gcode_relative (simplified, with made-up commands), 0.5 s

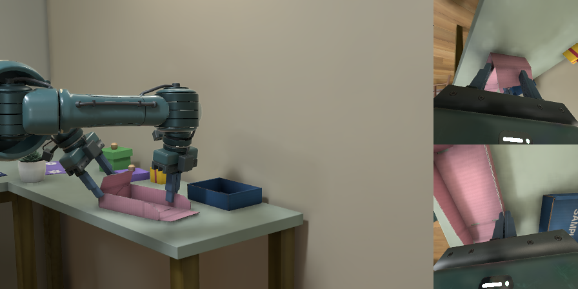R 528 -105 28, -2 15 -99, 100 9 -1, 1. L 427 25 55, 49 -24 -84, 85 33 41, 61. Base. Camera -578 -1406 458, 69 71 -18, 72 -70 -1

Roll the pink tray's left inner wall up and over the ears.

T1 G91 G1 X0.0 Y0.0 Z0.0 A0.0 B0.0 C0.0 S0.0
T2 G91 G1 X3.4 Y-16.5 Z-7.7 A4.1 B1.4 C-2.5 S60.2
